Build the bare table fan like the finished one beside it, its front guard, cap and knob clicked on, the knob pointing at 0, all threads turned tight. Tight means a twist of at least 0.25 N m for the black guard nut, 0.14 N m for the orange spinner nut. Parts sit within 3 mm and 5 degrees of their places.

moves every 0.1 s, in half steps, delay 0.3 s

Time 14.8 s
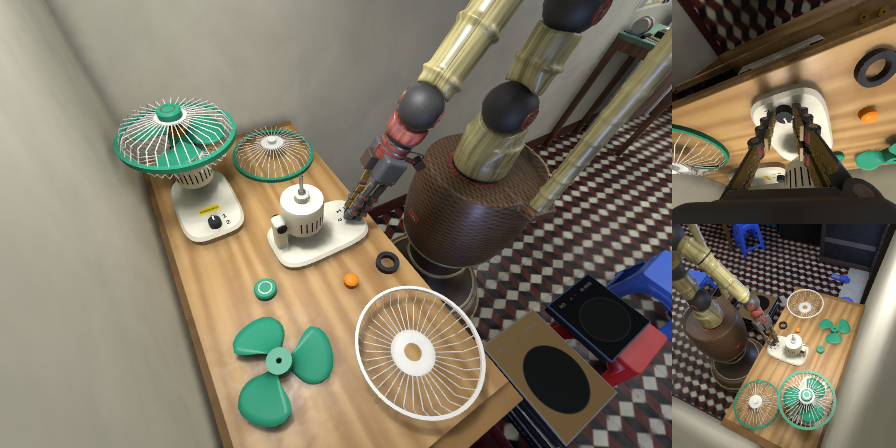C551 R517635374463593493520500402027e601494418

R501492502500500500517
hold
hold
hold
hold
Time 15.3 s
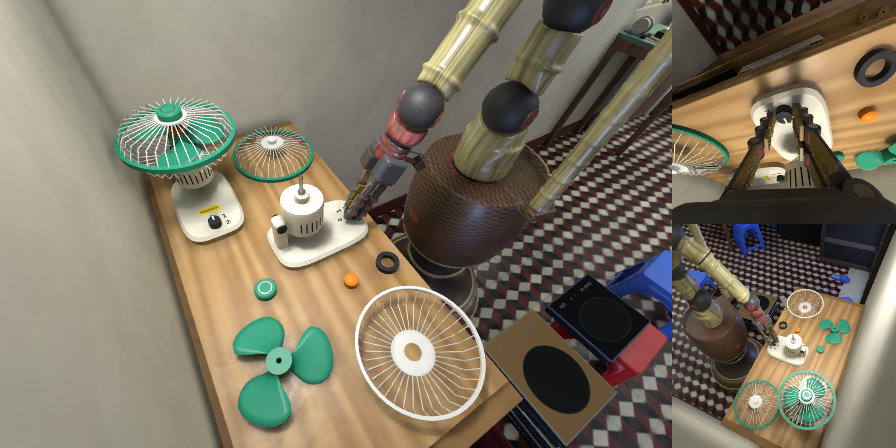C551 R517635374464593493520500402027e601494419

hold
hold
hold
hold
hold
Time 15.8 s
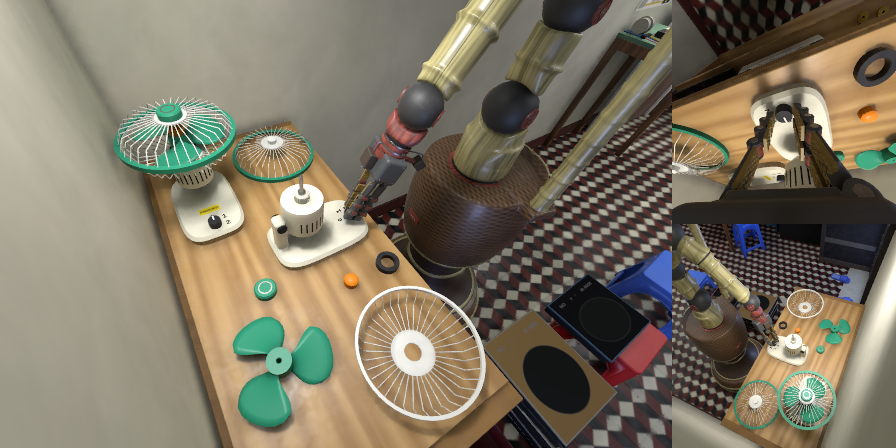C551 R516635374463593493520500402031e601494419

hold
hold
R503468501
R507440492498496501500
R526432460500488500500
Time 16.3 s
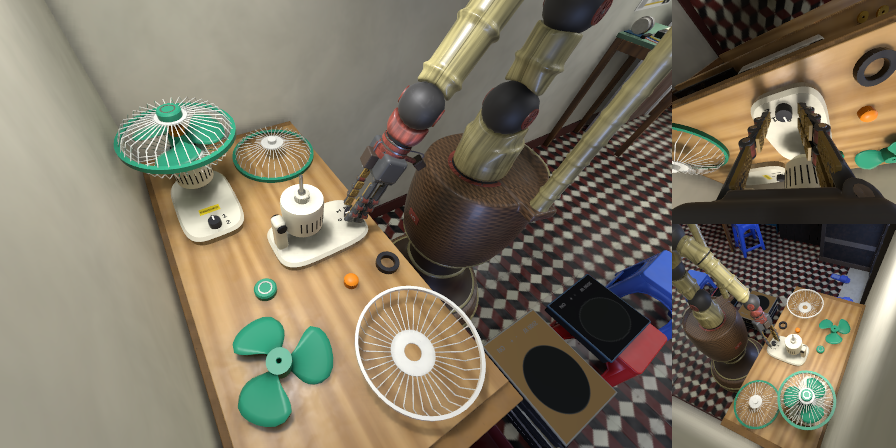C551 R517635374463593493520500402044e601493419

R547448429502480499497
R555462403502474499500
R557472398501472497493
R559482397499472498500
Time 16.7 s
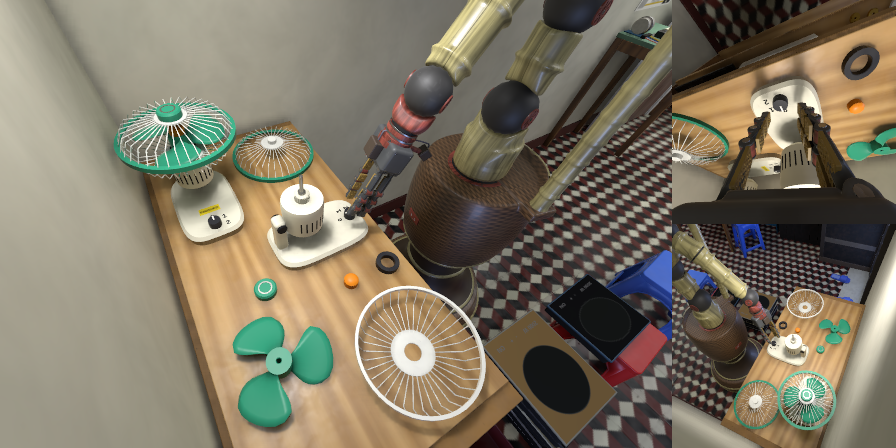C551 R519626371463593491523500403044e607491422

R561488398499470498489
R563500397497470499500
R561506396495472498491
R561512398495474498500
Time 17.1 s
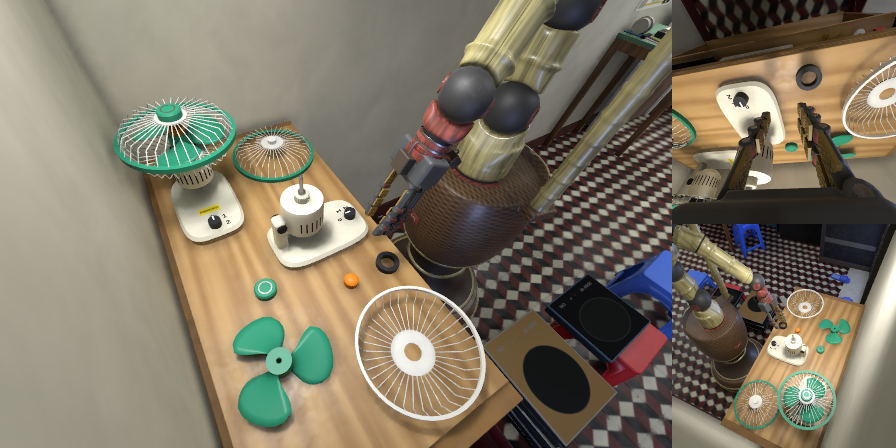C551 R530620350465593487540502408043e609490421

R561508396495474498495
R563508397496474500500
R563506397494474501500
R563506397495476502500
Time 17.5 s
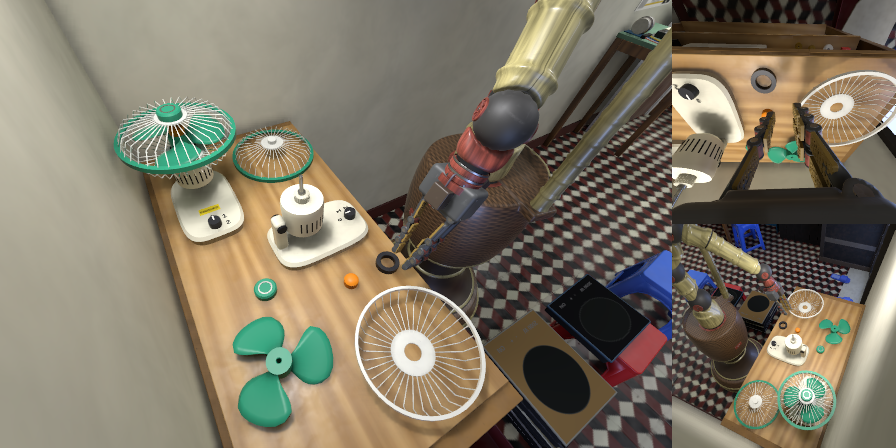C551 R542621329469593479557501418029e607491414

R561504396496478502500
R561504396496478502500
R560502399496480502500
R555502412496482502500
